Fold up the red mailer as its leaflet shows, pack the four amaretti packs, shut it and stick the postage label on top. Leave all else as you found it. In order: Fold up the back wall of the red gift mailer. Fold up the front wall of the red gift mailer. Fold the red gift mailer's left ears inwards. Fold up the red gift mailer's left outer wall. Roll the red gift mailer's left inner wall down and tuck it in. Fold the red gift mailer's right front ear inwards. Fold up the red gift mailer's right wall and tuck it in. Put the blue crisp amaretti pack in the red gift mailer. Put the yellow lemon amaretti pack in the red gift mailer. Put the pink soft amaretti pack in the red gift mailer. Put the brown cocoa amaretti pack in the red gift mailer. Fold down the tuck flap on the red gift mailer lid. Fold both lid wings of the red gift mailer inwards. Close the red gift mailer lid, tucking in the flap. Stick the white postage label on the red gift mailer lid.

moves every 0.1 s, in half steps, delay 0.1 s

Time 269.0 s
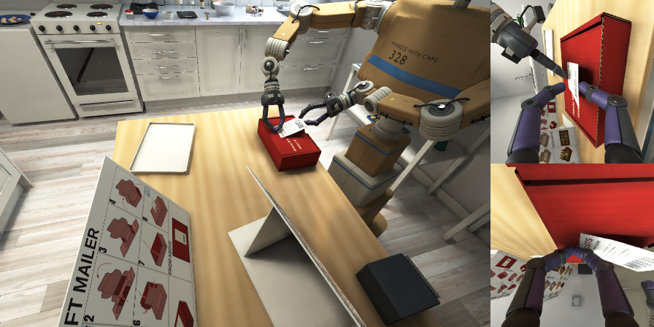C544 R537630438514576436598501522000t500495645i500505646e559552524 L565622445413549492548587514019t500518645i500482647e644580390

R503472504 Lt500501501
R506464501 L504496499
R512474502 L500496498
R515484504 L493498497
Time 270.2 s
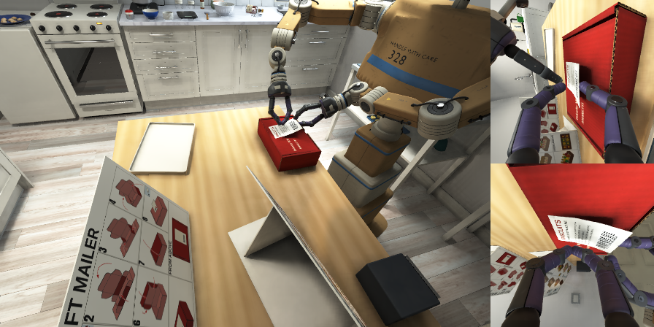C544 R543622440513576437598500520000t500492646i500505647e559547531 L560622444413549492548587514020t500519646i500482647e643580390

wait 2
Rt500502499
hold
R506498499
Lt500500499
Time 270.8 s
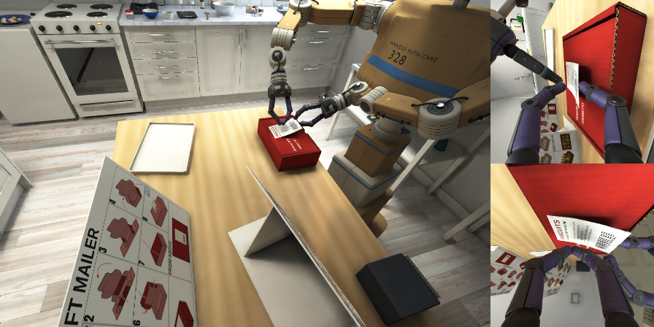C544 R543622440513576437598500520000t500492645i500505646e559547531 L560622444413549492548587514019t500518646i500482647e643580390

R504496499
Lt500501500
Lt500501500
hold
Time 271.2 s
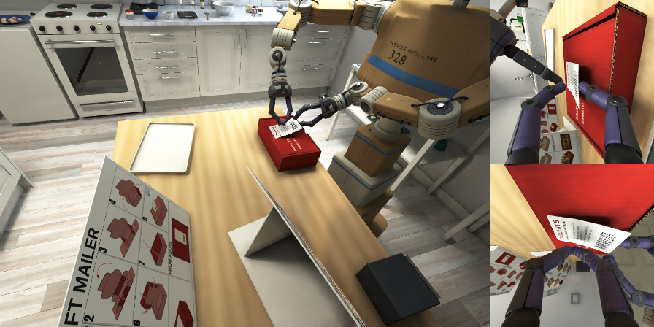C544 R543622439513576437598500520000t500492645i500505646e559547531 L560622444413549492548587514019t500518646i500482647e643580390

hold
R506506499t500502499
R506516501
R506522501i500497498
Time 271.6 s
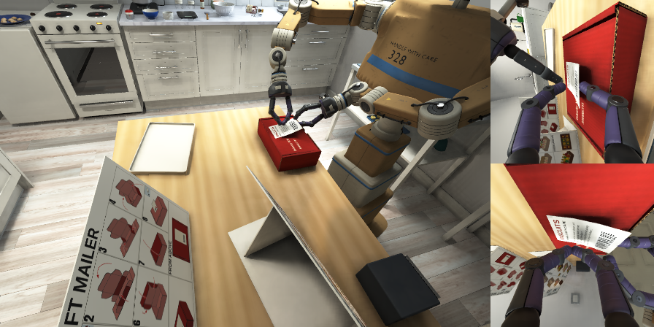C544 R543623439513576437598500520000t500492645i500505646e559548531 L560622444413549492548587514020t500519646i500482647e643580390

R508526501 Lt500500501
R506522501
R504518501
R504516499
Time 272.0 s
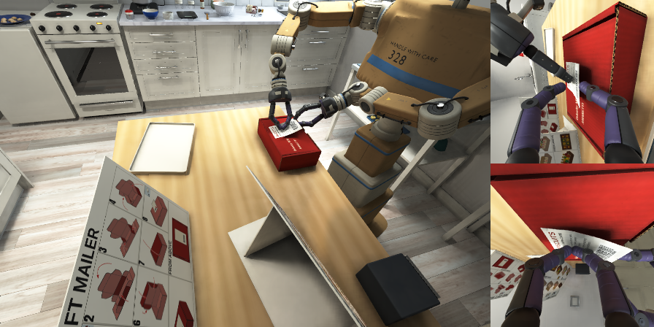C544 R544628440513576437598500520000t500492645i500505646e559551530 L560622444413549492548587514020t500519646i500482647e643580390

R504516499i500497499
R504516501t500505498i500492497 Lt500498499
R504514501t500511495i500484492
Rt500514493i500479489
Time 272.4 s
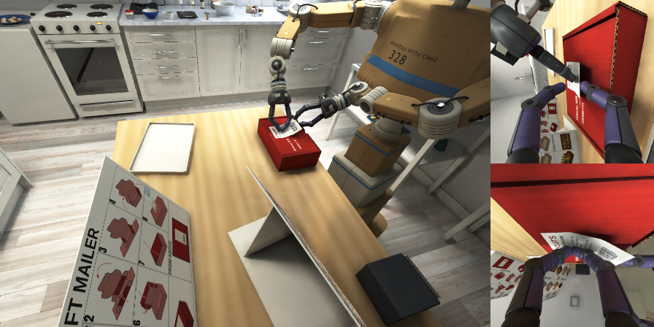C544 R544630439513576436598501520000t500492645i500505645e559552530 L560622444413549492548587514021t500520647i500482647e643580390

Rt500514494 Lt500498499
L506498499
Ri500479489 L508498501
L510496502
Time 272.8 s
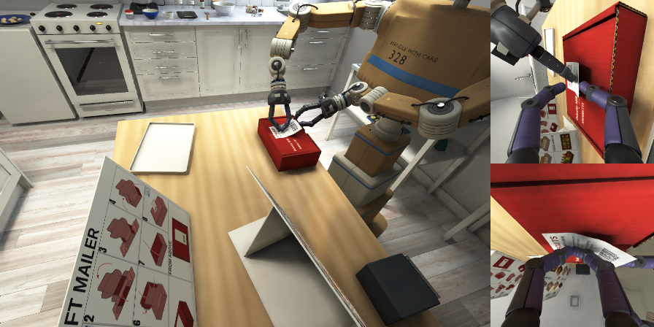C544 R543630439513576436598501520000t500494644i500504645e559553530 L560623444413549492548587514020t500519646i500482647e643580390

Rt500514494i500478489 L512496502
L514496502
L514494502
L510496502t500501500
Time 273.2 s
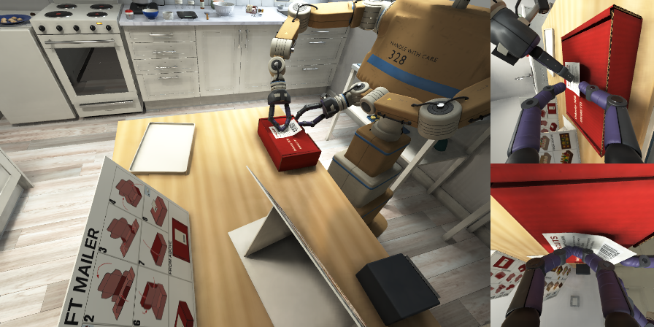C544 R543630439512576436598501520000t500494644i500505646e559552530 L562623444413549492548587514019t500518646i500482647e643580390

L508498501t500501500
L508498501500502500500
hold
L502498500500500500500
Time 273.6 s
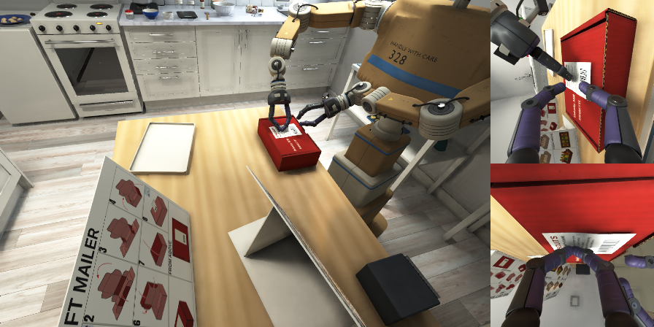C544 R543630439512576436598501520000t500494645i500505646e559553530 L563622445413549492548587514020t500519646i500482647e644580389

hold
hold
hold
R508494503 L526488474
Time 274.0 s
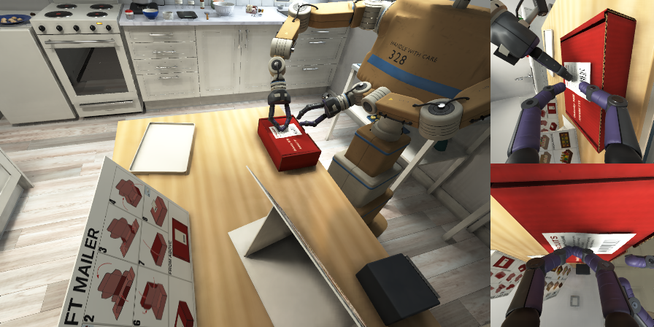C544 R543630439512576436598501520000t500494645i500505646e559553530 L563623445413549492548587514020t500519646i500482647e644580390

R504480501 L549478446
R485480492 L552476430
R468492489i500477488 L544478427
R476514491 L531482423
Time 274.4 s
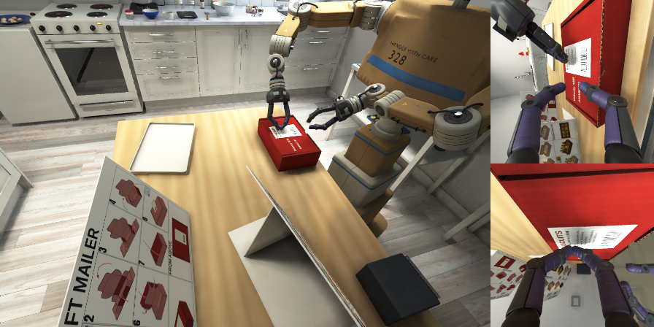C544 R541628439513576437598500520000t500494645i500505646e559551529 L572619433413549493548586514020t500519646i500482647e647578378

R493528497 L518484418e538484430
R502518500 L512486415e543486435
R503514504 L507488412e550490438
R503498504 L503492413e550492444
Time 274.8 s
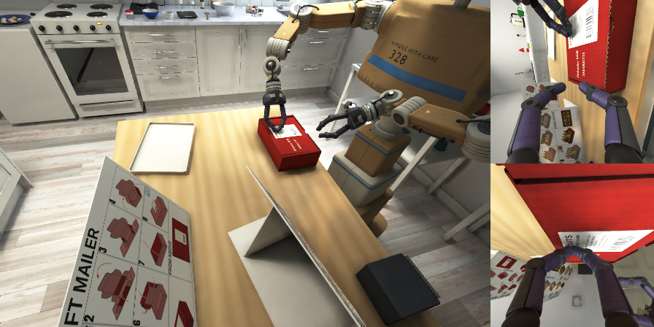C544 R538630438513576436598501521000t500494645i500504646e559553525 L576616416413549492548587514020t500519646i500482647e655575363

R511484504 L502492415e551488448
R547482515 L502490415e550484452
R580492525 L505488424e545482459
R561512519 L505490453
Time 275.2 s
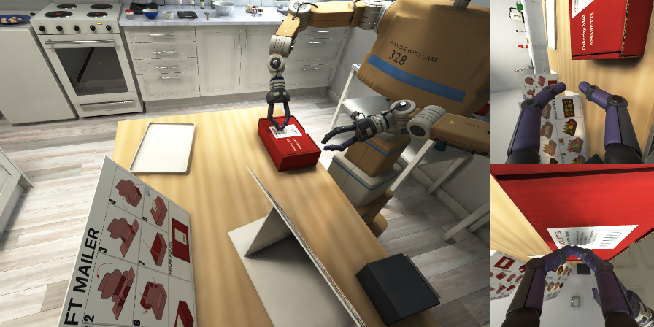C544 R544628440513577437598500520000t500494645i500504646e559551529 L575615397413549492548587514020t500519646i500482647e666572351

R525524506
R504520501
R502512502 L500500500
R502496502e499490494
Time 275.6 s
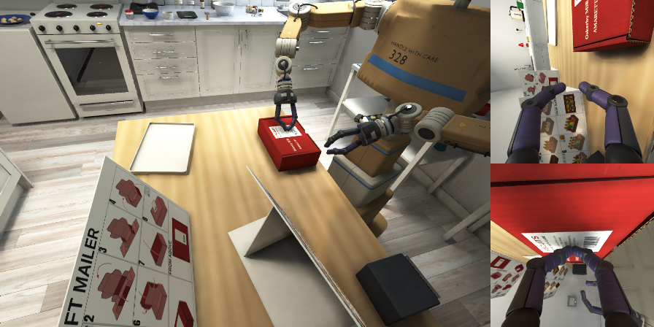C544 R550630441513576436598501520000t500494645i500504646e560553534 L576614393413549492548587514020t500519646i500482647e670571348

R507482503
R523480507
R538492513t500513494i500479489
R529512508t500514493i500477487
